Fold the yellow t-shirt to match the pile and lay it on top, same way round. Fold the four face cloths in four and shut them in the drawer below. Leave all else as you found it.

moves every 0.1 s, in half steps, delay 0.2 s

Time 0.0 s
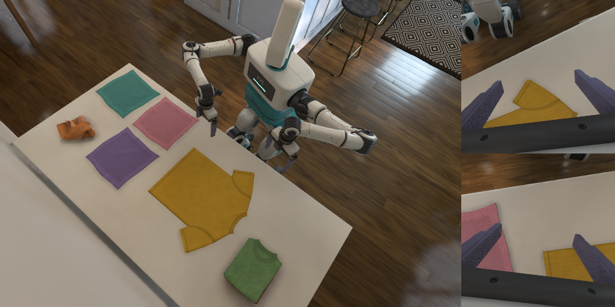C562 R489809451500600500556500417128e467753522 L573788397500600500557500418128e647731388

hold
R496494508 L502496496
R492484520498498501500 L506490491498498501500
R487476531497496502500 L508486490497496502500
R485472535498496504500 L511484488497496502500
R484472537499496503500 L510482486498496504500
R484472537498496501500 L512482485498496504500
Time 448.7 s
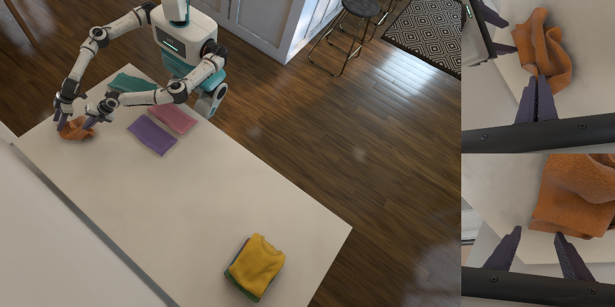C562 R293831455451581467552496415060e349762548 L334817445430569483567572517003e456759462

hold
hold
hold
R499500498
R500502500
R500504500
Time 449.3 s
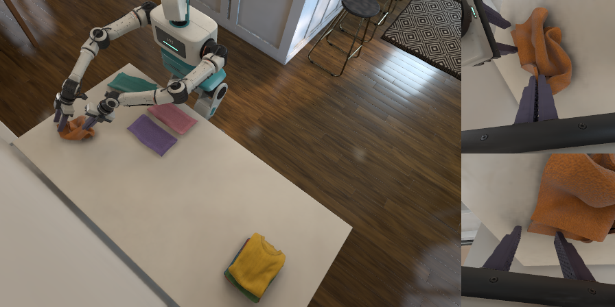C562 R293832455452581467553497415060e349763547 L334817445430569483567572517003e456759462

R498504501
R500504500
R500504500
R500504500
R500504500
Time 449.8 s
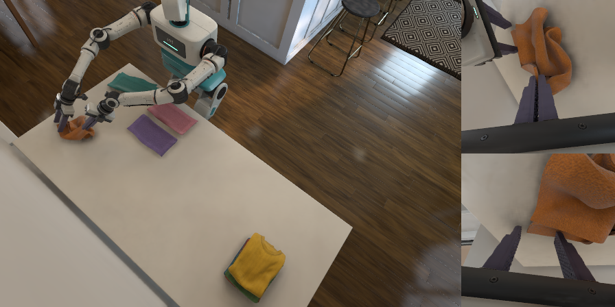C562 R293832455452581466553496415059e350764547 L334817445430569483567572517003e456759462

R500506500
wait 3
R500506500500500500493
R502506499
R502506496501500502488
R504506495
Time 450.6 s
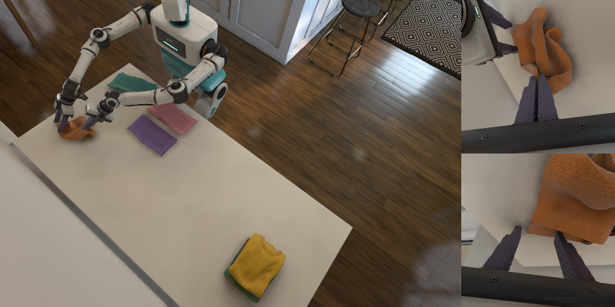C562 R293833455451580466553496415059e349764547 L335817445430569483567572517003e456759462

R504506495502500499484
R502506499
R503506498502500499495
R504508495
R505508497500500500495
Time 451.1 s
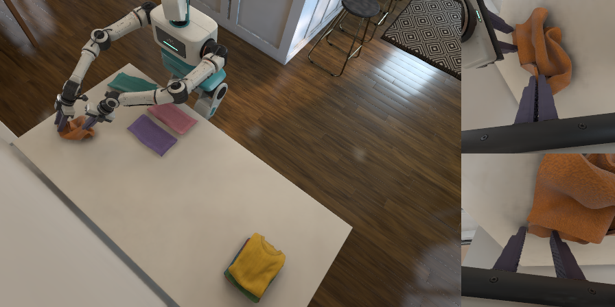C562 R294833453451581466553496415038e351764546 L335817445430569483567572517003e456759462

R505508497
R503510498503500501495
R504510495
R505510497502500499495
R505510497
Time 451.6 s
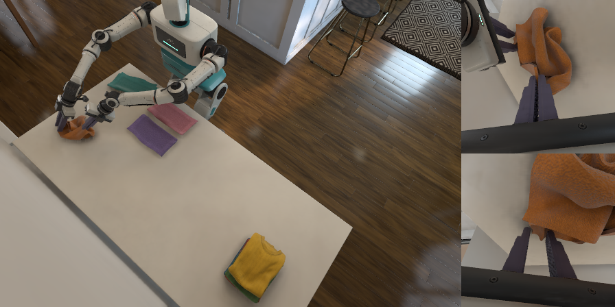C562 R295832452451580466553496415023e352764544 L335817445430569483567572517003e456759462

R505510497502500499495
hold
R505510497502500499495
R507510496
R505512497502500499494
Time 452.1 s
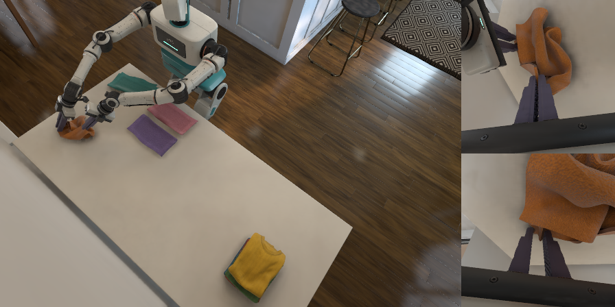C562 R295832451451580466553496415014e353765543 L335817445430569483567572517003e456759462

R505512494
R505510494502500499495
R507510493502500499495
hold
hold
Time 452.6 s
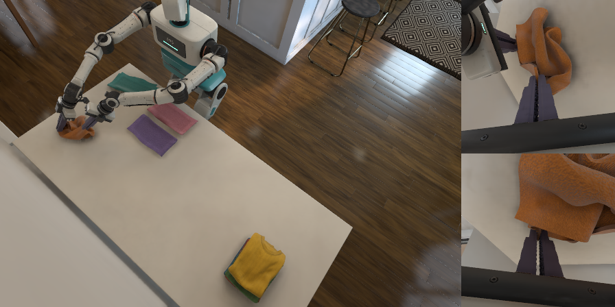C562 R296832449450580467552497415005e356765541 L335817445430569483567572517003e456759462

hold
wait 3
R508496502499498498500 L503492498502500499500
R512482507499496498500 L507484496505498497500
R507470510499496498500 L509478496505498494500
R507464510499496498500 L511478498505498497500
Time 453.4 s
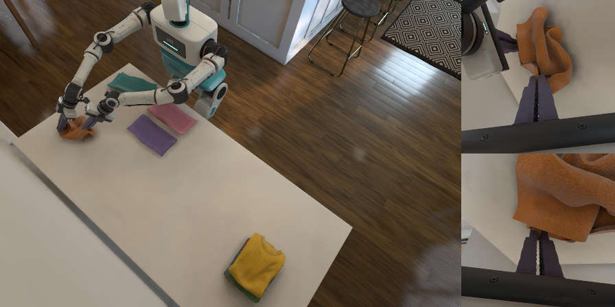C562 R297831450451580466554496416005e353763544 L335815444431570483568571518003e456758462

R508464512499496498500 L511478498505498497500
R507464510499496498500 L509478496505498497500
R508464512499496498500 L511476498507496496500
R512464514499496498500 L512474499507496496500
R512462518497494499500 L513472501508498497500
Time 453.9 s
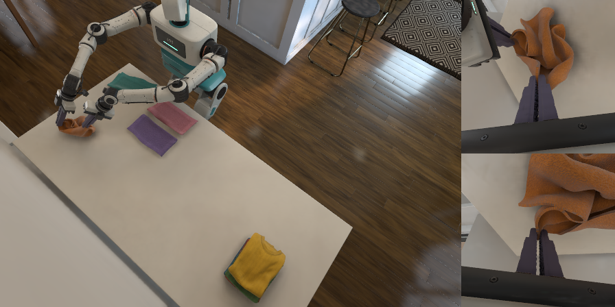C562 R299821453453580463556495418005e346756551 L338809444434574485570568524003e457755461

R513460520497494499500 L515472504509498496500
R516458523497494499500 L517470508512496497500
R517456525497494499500 L518466509512496497500
R517454525497494499500 L518466509512496497500
R517456525497494499500 L517468510512496497500
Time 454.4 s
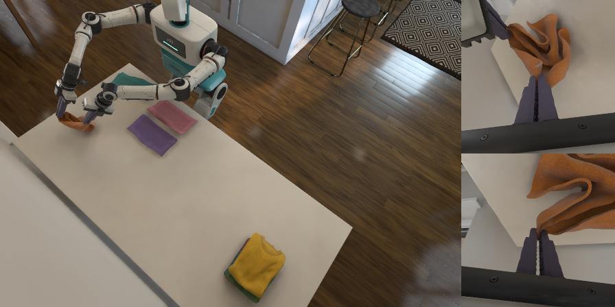C562 R303809459455579458560492421005e340749562 L342801445436577490571563532003e460750460

R518456526497494499500 L518468509511496498500
R518456526497494499500 L518466509511496498500
R518456526497494499500 L518466509512496497500e509478499
R517458525497494499500 L518468512512498497500e509478499
R517458525497494499500 L518470512512498497500
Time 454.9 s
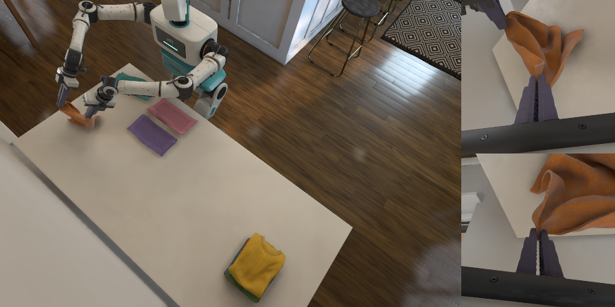C562 R308797466457577453565490424005e336743573 L347791447439579496571557541003e463745459

R518460526498494501500 L518470512512496497500
R519466528497494499500 L518472512513494498500
R520468525499494498500 L517472515513494498500
R520472525499494498500 L517476518513494498500
R520472525499494498500 L515478519514494500500
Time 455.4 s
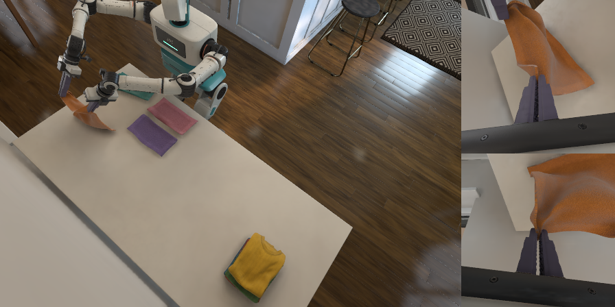C562 R313786473460576449569488428005e334739583 L352783451440580503570550551003e466741458

R519476528499494498500 L515478519514494500500
R521474527497494499500 L517476518513494498500
R520474525497496499500 L518476519513494498500
R520476525499496498500 L516478520514494500500
R521476527499494498500 L516480520514494500500
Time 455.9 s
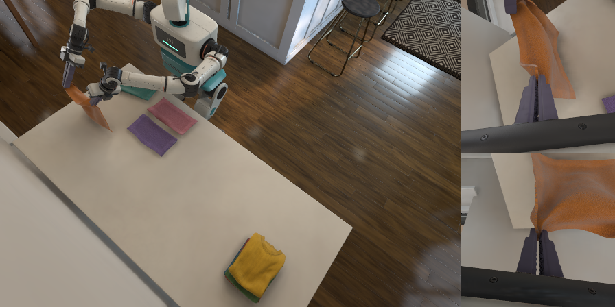C562 R319778482463575445572486432005e333737591 L357776457440580510567542561003e470739456

R521476527498494497500 L515478519514494500500
R519474528496494498500 L515476519513494498500
R520474525497494499500 L518478519513494498500
R520474525499496498500 L518478519513494498500
R521476527499496498500e504492527 L517476518514494500500
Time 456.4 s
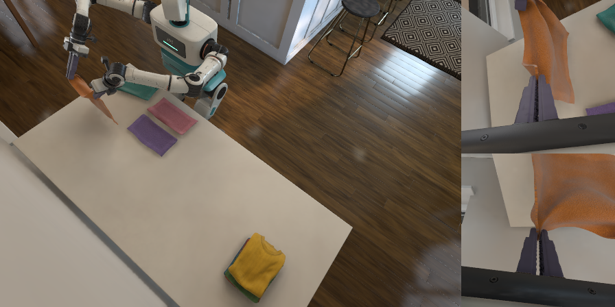C562 R324772488467574442575484436005e333737600 L361771462440578516563534569003e475737455

R521476527497494499500e504492531 L516478520514494500500
R517476525497494499500 L515480519513496498500
R510486515 L510488510509498499500
L502496503
hold
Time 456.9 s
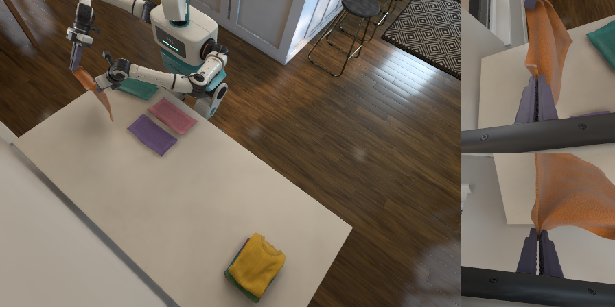C562 R329766495469573439577482439005e333736607 L365765466440576523560525576003e478736454

R500500500 L500500500
hold
hold
hold
hold
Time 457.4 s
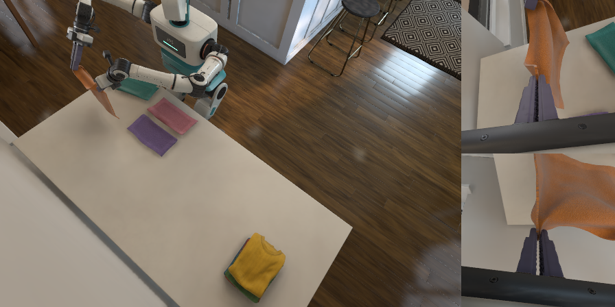C562 R329766495469573439577482439005e333736607 L365765466440576523560525576003e478736454

hold
hold
hold
hold
hold
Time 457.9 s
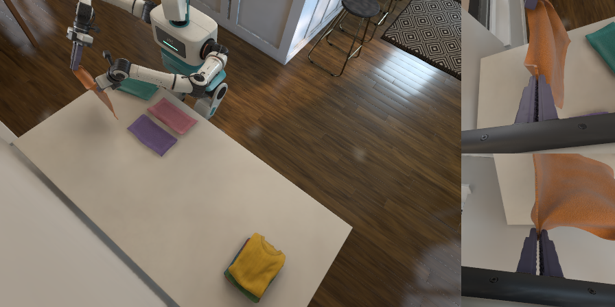C562 R329766495469573439577482439005e333736607 L365765466440576523560525576003e478736454

hold
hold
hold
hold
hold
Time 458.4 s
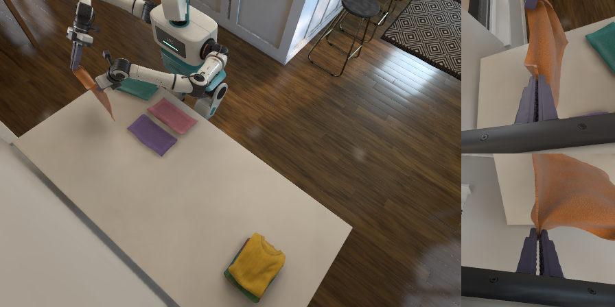C562 R329766495469573439577482439005e333736607 L365765466440576523560525576003e478736454

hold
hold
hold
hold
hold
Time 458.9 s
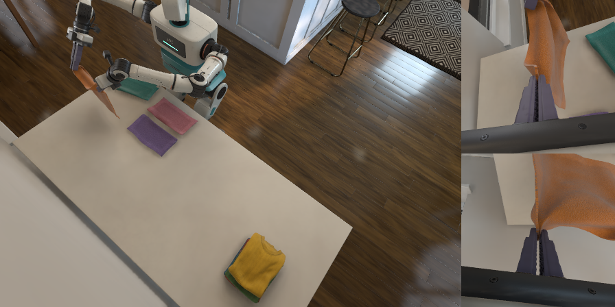C562 R329766495469573439577482439005e333736607 L365765466440576523560525576003e478736454

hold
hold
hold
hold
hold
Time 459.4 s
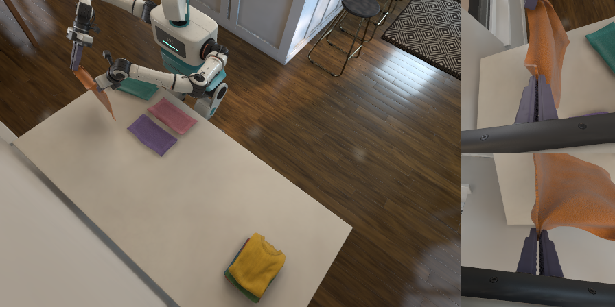C562 R329766495469573439577482439005e333736607 L365765466440576523560525576003e478736454

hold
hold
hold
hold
R507500507498500501500 L509502513502498499500
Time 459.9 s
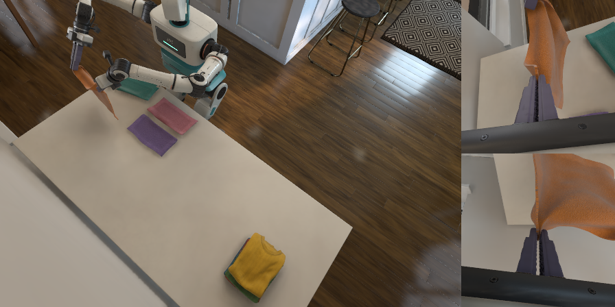C562 R329766495469573439577482439005e333736607 L365765466440576523560525576003e478736454

R513500515495500503500 L520502525505498497500
R513498520493500504500 L523500530505500497500
R512500518493500504500 L523500530505500497500
R514502517495500503500 L522502529505500494500
R515500519495502503500 L522502529505500494500
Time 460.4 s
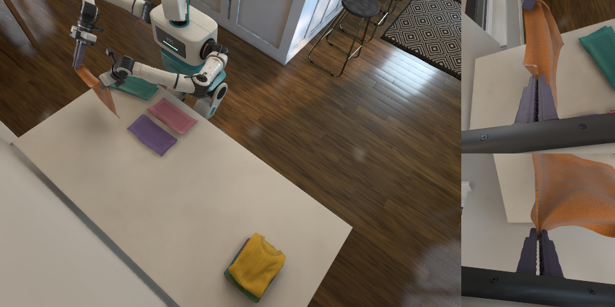C562 R332766499467570436578482440005e333737611 L370765472441577524560522577003e482736453

R513500520495502503500 L521502531507500496500
R512500518495500506500 L521502531507500496500
R514500517495500506500 L522502529507502496500
R514500517495502503500 L523502530507502496500e514492500
R514500517495502503500 L523504530505500494500e513490501
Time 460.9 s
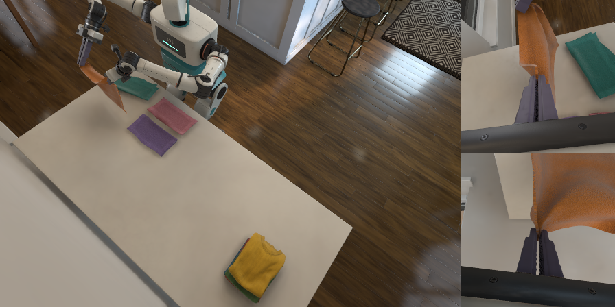C562 R336766504462564433578482439005e334740617 L376766481445578529561514578003e485736452

R515502519495500503500 L522502529504500495500
R513502520493500504500 L522500529507500496500
R512500518493502504500 L523502530507500496500
R514500517496502505500 L521502531507500496500
R513502515496500505500 L519502528505500497500
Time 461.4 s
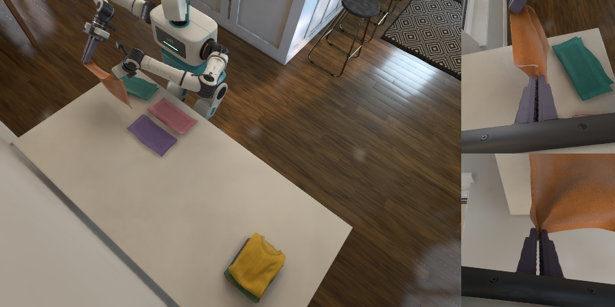C562 R340766509459559430577482439005e335742622 L382767489447579533561509578003e489734452

R507500510497500502500 L513502515
L504500507
L500500500502500499500
hold
hold
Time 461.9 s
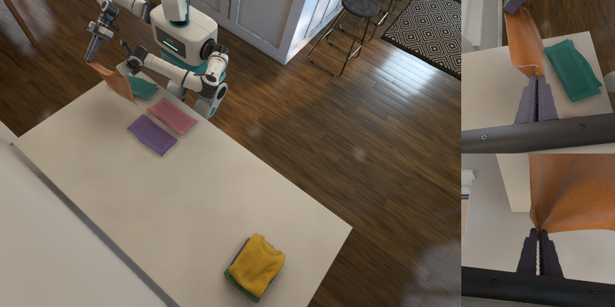C562 R341766511458557430577482439005e335743623 L385767493449579534561506579003e490734452

hold
hold
hold
hold
hold
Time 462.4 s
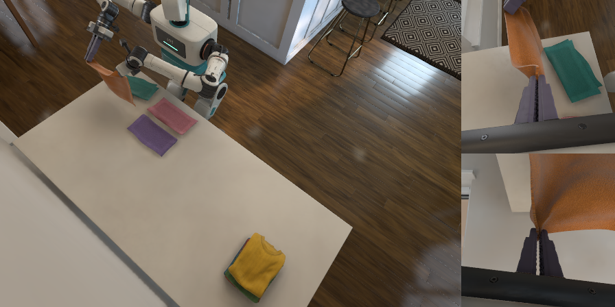C562 R341766511458557430577482439005e335743623 L385767493449579534561506579003e490734452

hold
hold
hold
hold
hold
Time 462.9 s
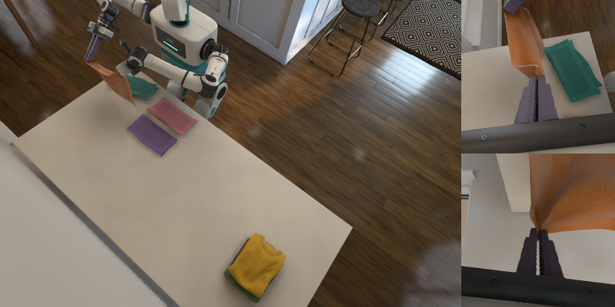C562 R341766511458557430577482439005e335743623 L385767493449579534562506579003e490734452

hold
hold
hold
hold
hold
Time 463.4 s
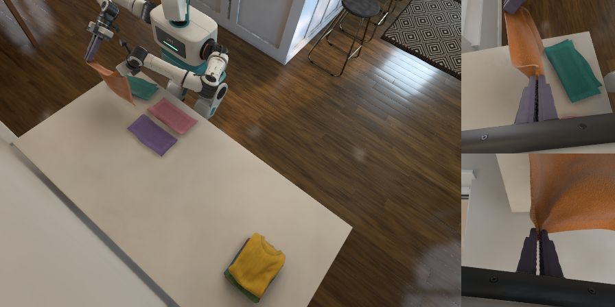C562 R341766511458557430577482439005e335743623 L385767493449579534562506579003e490734452

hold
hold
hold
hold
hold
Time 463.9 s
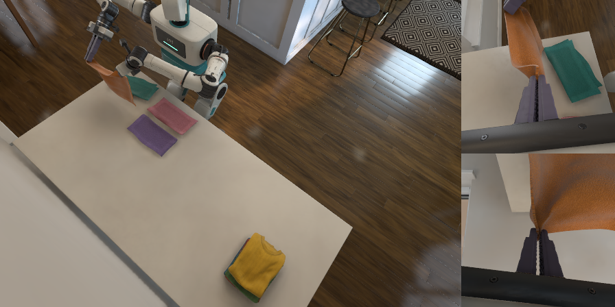C562 R341766511458557430577482439005e335743623 L385767493449579534562506579003e490734452

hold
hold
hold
R496514493 L496512493
R489526488 L489522488
R487530485502500499500 L487528485
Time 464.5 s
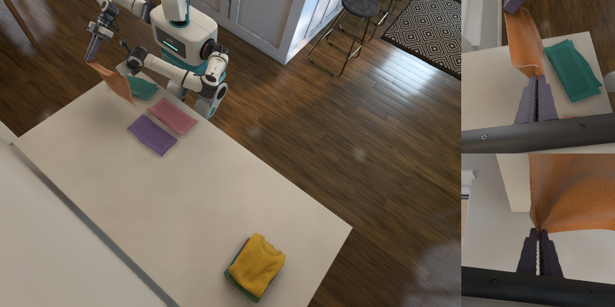C562 R341767511458557430577482439005e335743623 L385767492449579534562506579003e490735452

R488528486 L487528485498500501500
R490526485502500499500 L489526483
R487524485502498499500 L488522482
R486520483502498499500e499498491 L485520478497500499500
R485518481502500499500e498494489 L481518476496500501500
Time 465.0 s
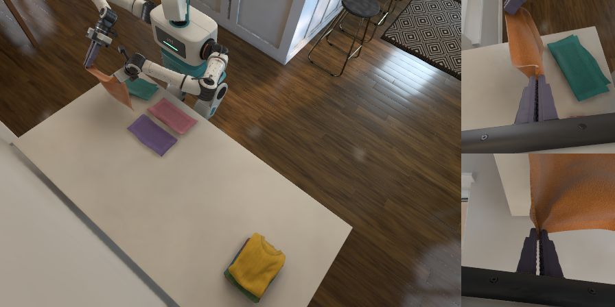C562 R338775506459559431577483439005e334745621 L381775487448579534562507579003e488739451

R485514481502500499500 L480514475494500502500
R483512482503500498500 L479514473494500502500
R485512481 L479512473494498502500
R485512481502498499500 L479512473495498503500
R483512482502498499500 L479512473495500503500
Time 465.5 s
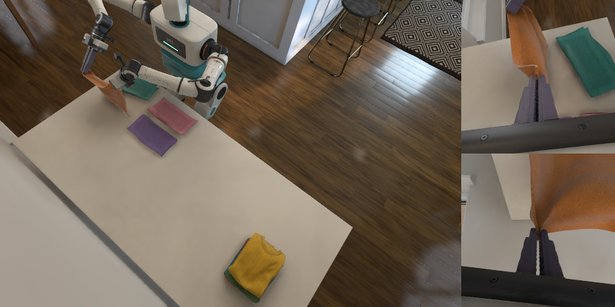C562 R333779502459561432577483439005e333744617 L376779481448580530562511578003e484741451

R485512481 L480514470494500502500
R485514481502500499500 L480514470494498502500
R485516481502500499500 L479516473494498502500
R485518481503498498500 L479520473494500502500e488502503
R483520482503498498500 L479522473494500502500
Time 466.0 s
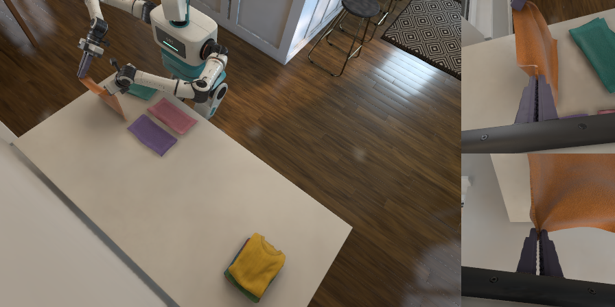C562 R329783496461563433577483439005e332745613 L370783473446580526561517578003e480743452

R485522481504500499500 L479520473493500504500
R485524481504500499500 L479524473492498503500
R484526480504498499500 L480526470492498503500
R484526480504498499500 L479526473492500503500
R485526481504500499500 L479526473492500503500
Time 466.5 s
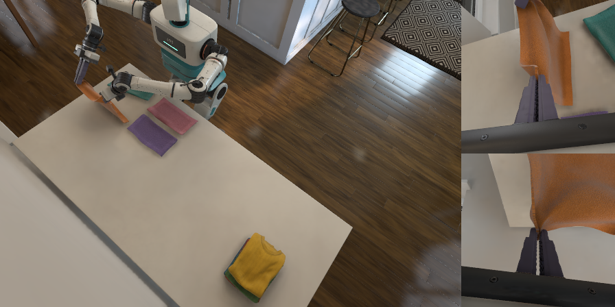C562 R325789491462566435577484439005e331745607 L365789466444580521560522577003e477745453

R483526482504500499500 L482526474492498503500
R484528484504498499500 L483528475494498502500
R486530483504498499500 L483530478
R486530483504500499500 L484532480496500501500
R486532483504500499500 L485532478494498502500
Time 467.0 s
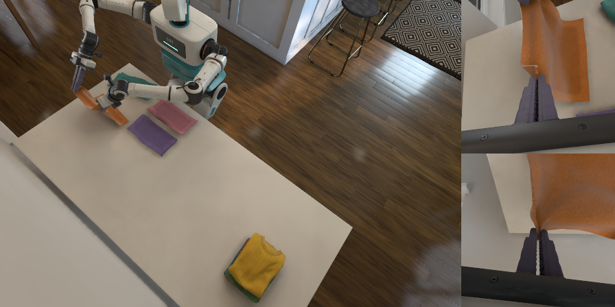C562 R320796486463569438578486439005e330747601 L359797459443580516560527576003e472749454

R489532483504498499500e500500476 L485532478494498502500
R487532485504498499500 L484532480496498501500
R486532483504500499500 L484534480496498501500
R487534485507500500500 L485534478494500502500
R486534483507500500500 L485534478494500502500
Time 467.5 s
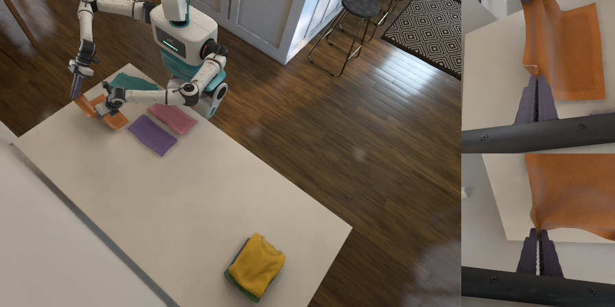C562 R316806481464573441578488439005e330748594 L354807453442580512559531575003e468754455

R486536483506500498500 L485534478
R486538483506498498500 L485538481496498501500
R486540483507498500500 L484536480494498502500
R486536483506500501500 L485536478494500502500
R486534483507500500500 L487534480495500503500
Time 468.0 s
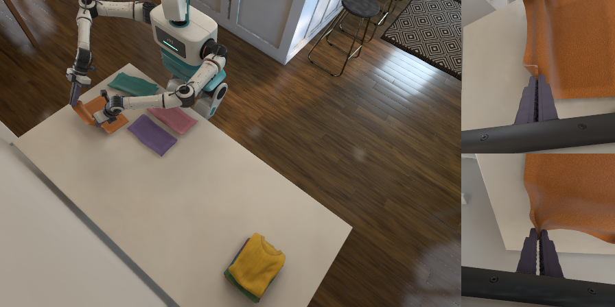C562 R313816476466577445578491438005e331751586 L350816448441580509558534574003e463759457

R486532483 L486532483495498503500
R487532485504500499500 L488528482494498502500
R488528486506500501500 L489526483
R488526486507498500500 L489524483496498501500
R488526486 L489524483
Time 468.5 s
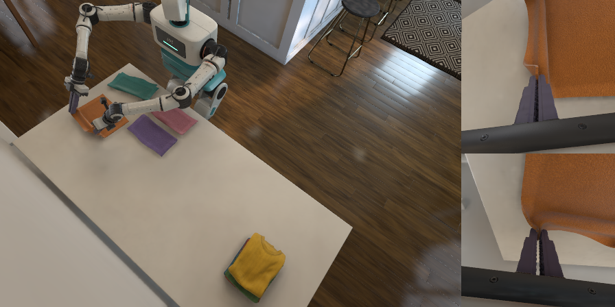C562 R309825471466579449578494438005e332754578 L347825443440580506557538573003e459765461

R489524488504500499500 L488524486496500501500
R493516493 L493514490
hold
R500498500501500502500
hold
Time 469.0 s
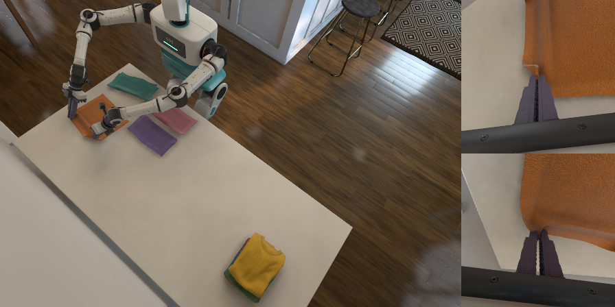C562 R307831468467582453579496438005e334757573 L344830440439579504557540572003e455768463

R498500501501500502512 L501500497500500500512
R493500504 L497498495
R491500508500500500526 L493496493500500500523
R488500511 L492494491
R486502512500500500539 L495494489500500500531
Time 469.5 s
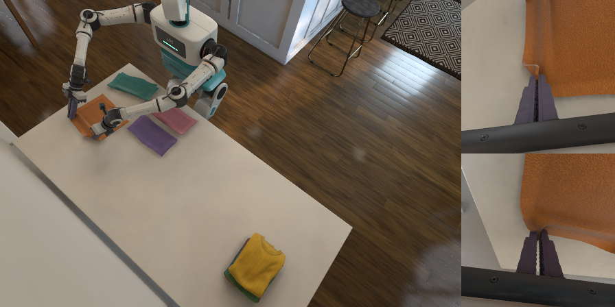C562 R306831469467582453579497438006e334757574 L344829439439579504557540572003e454768465

R488500508 L494494492500500500500
R488500508 L494496492
R485500510 L497496488494498502500
R483500511 L501498487491498504500
R481498511 L505498482492498506500
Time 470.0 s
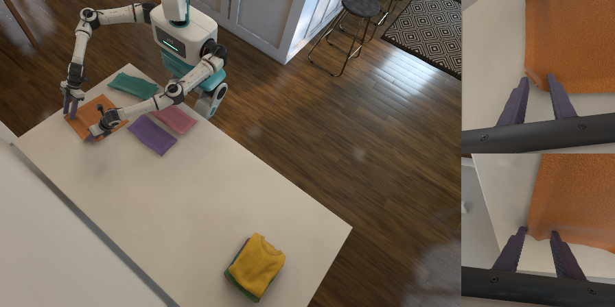C562 R302831472467582453579496438045e333757576 L342828436439579502556541571034e451767467

R481498511 L505498482493500504500
R481500511 L505498482492500503500
R482500512 L505498482491498504500
R480500513 L505498482491498504500
R482496512 L505494482493500504503
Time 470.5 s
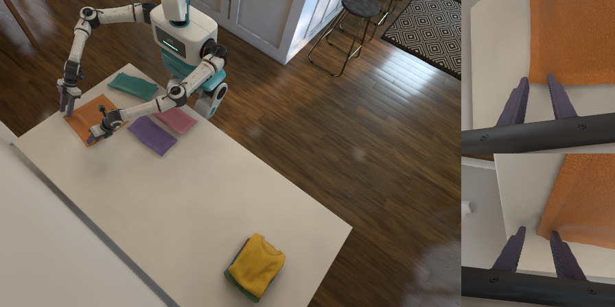C562 R297831475467582453579496438045e332757579 L343827431436576495554549568034e456767463

R488476508 L503474486495500503500
R497458507502502499508 L507458493498500501519
R507458510503512493500 L509460506501498494500
R514470510503524486500 L511472517505498489500
R517476510502530482500e505474487 L510478522507500488500
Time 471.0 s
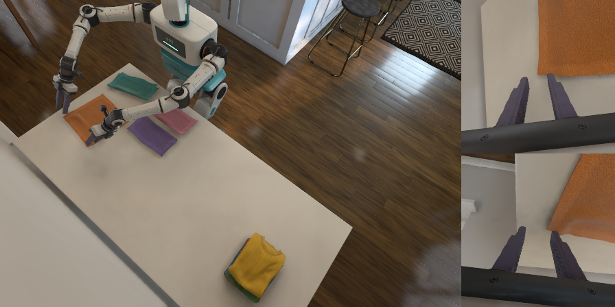C562 R294824478467582454577496437045e332754581 L345821428435575492552553567034e459763460

R518478509502530482500e506476484 L513480523507500488500
R518478509503528483500 L513480523505498489500
R518480512505528482500 L512482521505498489500
R518482512505530482500 L512484521507498488500
R518482509502530482500 L510484522507498488500
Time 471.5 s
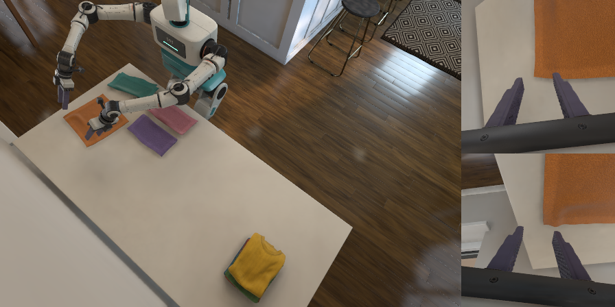C562 R299818481469588465556487418053e333749578 L348815434443582495556544570053e458757461

R518482509502528482500 L513484523505498489500
R520484511505528482500 L515486522505500489500
R521486510505528482500 L513488520507500488500
R518488509502530482500 L512490521507498488500
R518490509502530482500 L511492524504498488500
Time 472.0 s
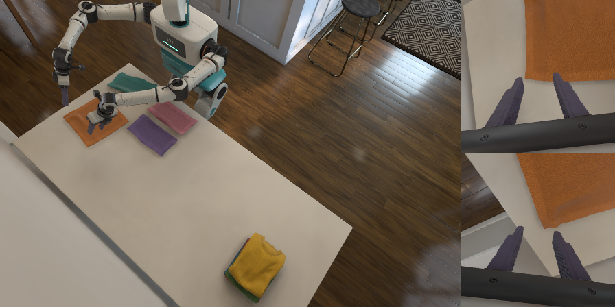C562 R304813484477594475528482406053e335746574 L352811440452588499560534573053e456753462

R521492510503528483500 L513494523504498488500
R520494508503528483500 L513496523507498488500
R520496508502528482500 L512498521507500488500
R520498511502528482500 L512498521505500489500
R520498511505530482500 L511500524505498489500
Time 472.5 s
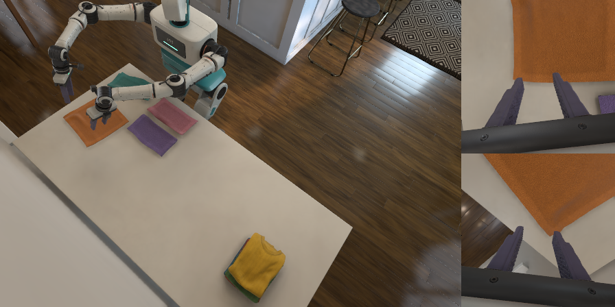C562 R310811486487598482498482402053e336745571 L355809446462592503561523575053e453750465

R520498508505530482500 L513502523507498488500
R522502507503528483500 L513504520507498488500
R520504508502528482500 L512506521505498489500
R520504508502528482500 L512506521505498489500
R520504508503528483500 L513508523505500489500
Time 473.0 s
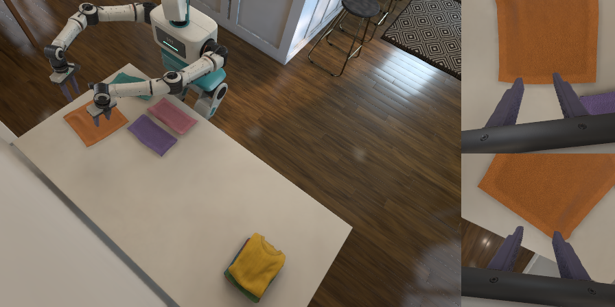C562 R316811489501599487465489407053e336746569 L359810453473596508562512578053e450749468

R520506508503530483500 L513510523507500488500
R520506508502530482500 L513510523507498488500
R519506506502526482500 L512508521505498489500
R511504505502516489500 L508504512
L502502503501500497500
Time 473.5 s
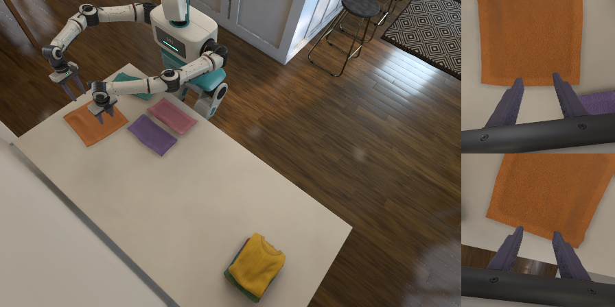C562 R321812491513598488442498419053e336748570 L362812458482598512562502579053e446750471

R500500500
hold
R502500499 L502500499
R504500495 L503500498 B500500498
R504500492500498500500 L505500494500498500500 B500500494
